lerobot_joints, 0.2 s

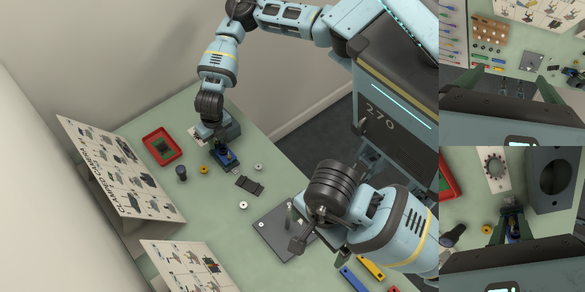R joints 87 72 -94 107 78 -72 -53, 400 -410 59, 0 0 -100, -100 0 0, 26. L joints 115 22 -70 83 98 -115 65, 485 116 405, 0 0 -100, 0 -100 0, 110. Torso joints 489. Base. Camera 761 294 1208, -26 -50 -83, -81 58 -9
{"right_j1.pos": 86.8, "right_j2.pos": 72.4, "right_j3.pos": -94.3, "right_j4.pos": 107.2, "right_j5.pos": 78.2, "right_j6.pos": -71.6, "right_j7.pos": -53.1, "right_grip.pos": 23, "left_j1.pos": 115.3, "left_j2.pos": 22.5, "left_j3.pos": -70.1, "left_j4.pos": 83.5, "left_j5.pos": 97.9, "left_j6.pos": -114.8, "left_j7.pos": 64.5, "left_grip.pos": 100, "t1.pos": 488.8, "forward.pos": 0.0, "left.pos": 0.0, "turn_left.pos": 0.0}

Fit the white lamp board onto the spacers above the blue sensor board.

{"right_j1.pos": 87.8, "right_j2.pos": 73.1, "right_j3.pos": -93.4, "right_j4.pos": 108.2, "right_j5.pos": 79.0, "right_j6.pos": -73.3, "right_j7.pos": -53.1, "right_grip.pos": 23, "left_j1.pos": 115.3, "left_j2.pos": 22.5, "left_j3.pos": -70.1, "left_j4.pos": 83.5, "left_j5.pos": 97.9, "left_j6.pos": -114.8, "left_j7.pos": 64.6, "left_grip.pos": 100, "t1.pos": 488.8, "forward.pos": -0.1, "left.pos": 0.0, "turn_left.pos": 0.0}
